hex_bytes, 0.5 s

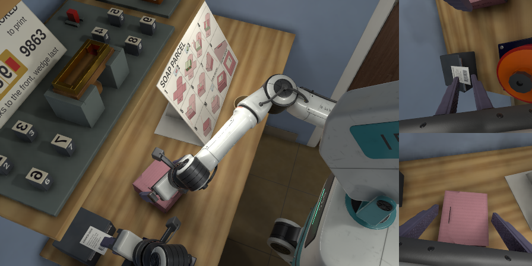R -122 920 432, -40 85 35, 66 1 75, 128. L -228 873 226, -64 71 30, 65 71 -29, 28. Base. Camera 980, -1 84 55, 100 1 0

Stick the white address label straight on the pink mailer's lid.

8A77FE700800800800000800800800800800800C71800800800
